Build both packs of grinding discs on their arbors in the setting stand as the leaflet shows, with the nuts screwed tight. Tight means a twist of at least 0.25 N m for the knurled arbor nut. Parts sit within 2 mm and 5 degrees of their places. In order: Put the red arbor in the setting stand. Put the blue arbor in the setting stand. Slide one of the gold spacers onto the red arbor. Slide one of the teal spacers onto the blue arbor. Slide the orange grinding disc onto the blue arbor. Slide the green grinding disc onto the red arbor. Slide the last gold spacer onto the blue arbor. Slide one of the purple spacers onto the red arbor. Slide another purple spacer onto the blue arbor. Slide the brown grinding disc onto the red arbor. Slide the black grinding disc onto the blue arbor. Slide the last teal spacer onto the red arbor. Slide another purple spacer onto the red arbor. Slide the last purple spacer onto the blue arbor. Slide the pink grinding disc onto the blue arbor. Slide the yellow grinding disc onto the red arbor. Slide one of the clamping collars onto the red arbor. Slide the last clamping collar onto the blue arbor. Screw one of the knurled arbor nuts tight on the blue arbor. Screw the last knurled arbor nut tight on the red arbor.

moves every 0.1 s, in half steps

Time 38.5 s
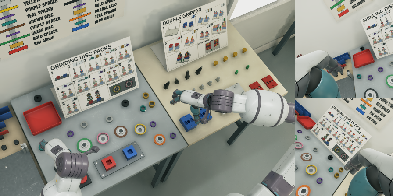C561 R580861427499600500427499569119t521487652i530630654m506630655e714821397 L452849360500600499573499431119t521513652i530370654m506370654e449873264

hold
B503502496
B510508487
B521516474
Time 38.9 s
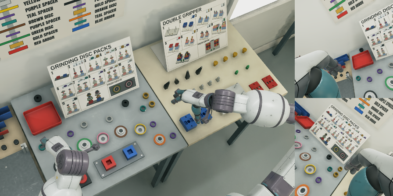C561 R581861428499600501429499570119t521487652i530630654m506630655e714821396 L452848364500600499571500429119t521514652i530370654m506370654e448873266

B531523463
B538528454
B542530449
B543531448
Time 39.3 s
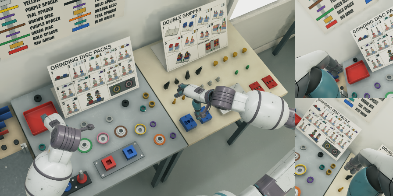C561 R584861436499600501439499579119t521487652i530630654m506630655e712821386 L447849389500600499561499421119t521514652i530370654m506370654e432873290

B540529451
B535525458
B526519467
B516512480
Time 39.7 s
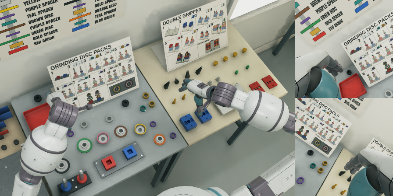C561 R587861442499600500448499586119t521487652i530630654m506630655e709821376 L446850411500600499551499414119t521514652i530370654m506370654e419873317

hold
hold
hold
hold
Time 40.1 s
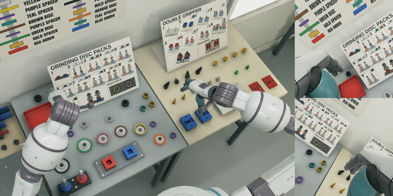C561 R589861441499600501449499586119t521487652i530630654m506630655e709821375 L447849411500600499551499414119t521514652i530370654m506370654e418873319

hold
hold
hold
hold
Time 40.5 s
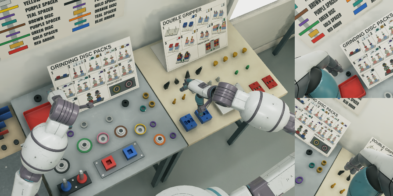C561 R588861441499600501449499586119t521487652i530630654m506630655e709821375 L447849411500600499551499414119t521514652i530370654m506370654e418873319

hold
hold
hold
Ri499500500m500497500
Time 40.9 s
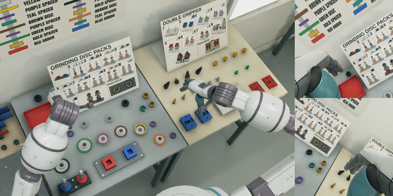C561 R588861441499600501449499586119t521487652i530630654m506630655e709821375 L447849412500600499551499414119t521514652i530370654m506370654e418873319

Ri497500500m500476497
Ri494500500m501442479
Ri493500499m502433450
Rm502454446
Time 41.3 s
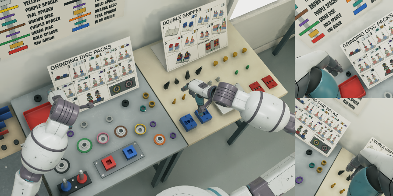C561 R588861441499600501449499586093t521486652i524628654m507572631e709821375 L447849411500600499551499414119t521514652i530370654m506370654e418873319

Rm502483463
hold
Rm500499495
hold
hold
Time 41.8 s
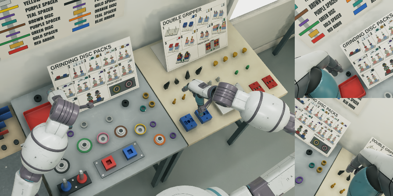C561 R588861441499600501449499586083t521486652i522625654m508554593e709821375 L447849411500600499551499414119t521514652i530370654m506370654e418873319

hold
R501500498499500502500
R501502496
R501502496499498504500e505508497
R499502494498496506500e508510494
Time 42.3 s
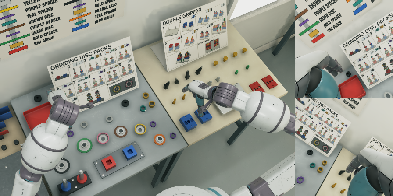C561 R588861441498600500448499586083t521486652i522625654m508554593e710822375 L447849412500600499551499414119t521514652i530370654m506370654e418873319

R501502493498496506500
R499504492498496506500e510520498
R498502490496496507500e511518496
R496502489495496509500e511518496
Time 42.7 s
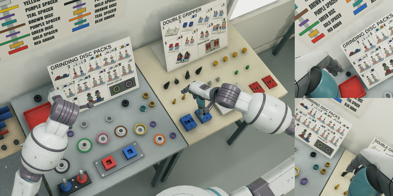C561 R588862439493600498446498584083t521486652i522625654m508554593e712826374 L447849412500600499551499414119t521514652i530370654m506370654e418873319

R497504487495496509500e514526496
R496504486497494510500e514530496
R493504484495492512500e513532497
R490502484494492513500e513530497
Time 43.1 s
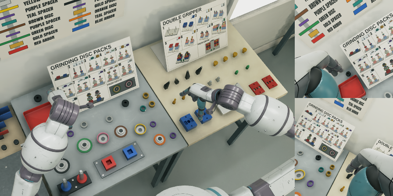C561 R587862436486599495443496582083t521486652i522625654m508554593e714832374 L447849412500600499551499414119t521514652i530370654m506370654e418873319

R488504483494492513500e511532499
R485502480496490515500e512540502
R482502478496490515500e509542505
R481500476494488516500e508544506
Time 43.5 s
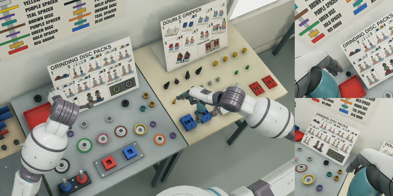C561 R583863431476597490438493578083t521486652i522625654m508554593e716839374 L447849411500600499551499414119t521514652i530370654m506370654e418873319

R479500475494488516500e505540507
R475496474494486516500
R470496470496486517500
R469494469495484519500e501548514
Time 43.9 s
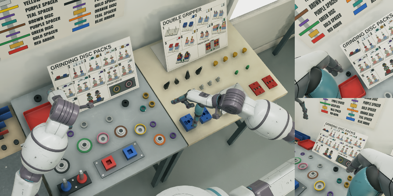C561 R578862426467593484432488572083t521486652i522625654m508554593e717848376 L447849411500600499551499414119t521514652i530370654m506370654e418873319

R465492466495484519500e496550520
R464490465495482519500e490546525
R461488463495482519500e491540524
R459486461496482517500e487536525
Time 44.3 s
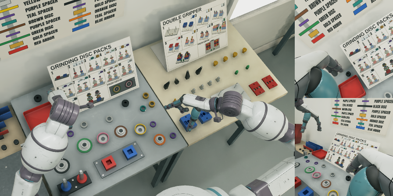C561 R571860419458588478426481565083t521486652i522625654m508554593e716857380 L447849412500600499551499414119t521514652i530370654m506370654e418873319

R458482460498480519500e484534529
R458484460496480517500e479536532
R455486463496482515500e473536540 Le498500499
R453490469495482512500e465536549
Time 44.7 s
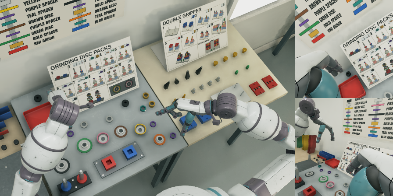C561 R561856410451582469421473554083t521486652i522625654m508554593e712865387 L447849411500600499551499414119t521514652i530370654m506370654e418873319

R444492470498480509500e450542565
R441500477499482502500e438538573
R443506484500484497500e434532570
R441504483501486496500e427522570
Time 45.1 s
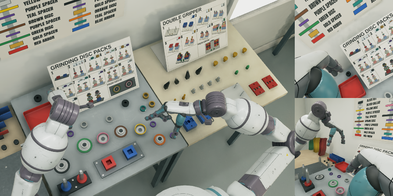C561 R550856404454580462415471544083t521486652i522625654m508554593e699872401 L447849412500600499551499414119t521514652i530370654m506370654e418873319

R440504479502486494500e423518569
R439502476505486494500e421510565
R436502474506486492500e418500562
R438502472508486491500e416492558
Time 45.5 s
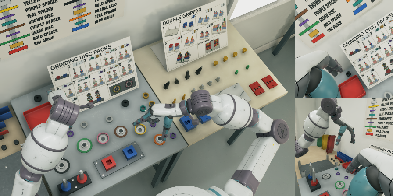C561 R538857399462583460409475534083t521486652i522625654m508554593e683875415 L447849412500600499551499414119t521514652i530370654m506370654e418873319

R439502470509488489500e414486554
R442504470509490489500e417484548
R442504473512490489500e418478544
R445506476512492489500e420476538
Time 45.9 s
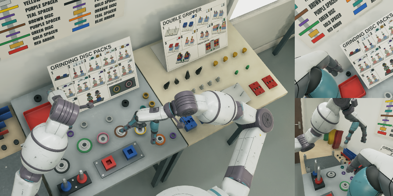C561 R526858393472588462405480524083t521486652i522625654m508554593e665871425 L447849411500600499551499414119t521514652i530370654m506370654e418873319

R447506477513494487500e421470533
R451506478513496487500e422472529
R452504479515496489500e426468524
R455504479515496489500e431468521
